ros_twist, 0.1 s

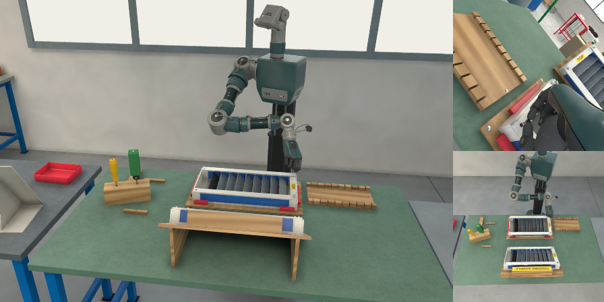R 320 218 84, 5 -4 -100, 75 66 1, 0, tips 18 38 106, 18 59 107, 7 45 65, -10 42 58, -22 41 52. Base. Camera 1824 705 926, -79 -44 -43, -49 87 0

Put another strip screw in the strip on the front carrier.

twist: {linear: {x: 0.009, y: 0.000, z: -0.026}, angular: {x: 0.00, y: 0.00, z: 0.00}}
gripper: {position: 0.000}
thumb: {thumb_x: 0.000, thumb_y: 0.000, thumb_z: 0.000}
index: {index_x: 0.000, index_y: 0.000, index_z: 0.000}
middle: {middle_x: 0.000, middle_y: 0.000, middle_z: 0.000}
ring: {ring_x: 0.000, ring_y: 0.000, ring_z: 0.000}
little: {little_x: 0.000, little_y: 0.000, little_z: 0.000}
cmd_vel: {linear: {x: 0.000, y: 0.000}, angular: {z: 0.00}}
